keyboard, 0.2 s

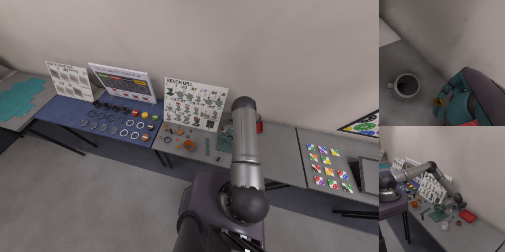R 423 890 596, 0 100 2, 6 -2 100, 5, tips 15 33 125, 15 62 126, 6 44 69, -10 41 61, -22 40 55. Base. Camera 1717, 0 85 52, 100 0 0

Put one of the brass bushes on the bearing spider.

> a9 r26 s10 x5
